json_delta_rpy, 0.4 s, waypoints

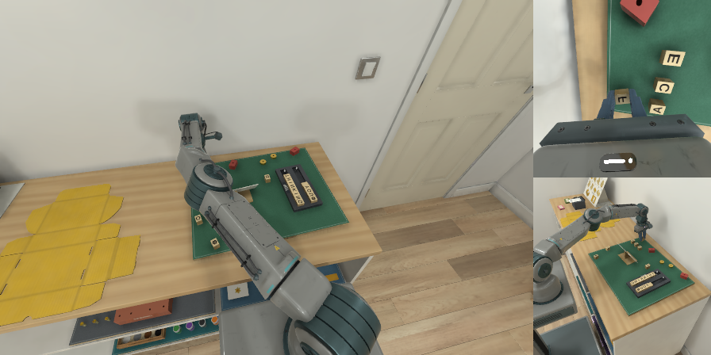R 760 258 47, 13 2 -99, -97 -22 -14, 25. Base. Camera 3 134 719, 67 -14 -72, -20 -98 0

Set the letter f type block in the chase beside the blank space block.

{"arm": {"position": {"x": -22.3, "y": -54.9, "z": 52.5}, "rotation": {"roll": -2.0, "pitch": 1.2, "yaw": 11.4}, "grip": 0.16}}
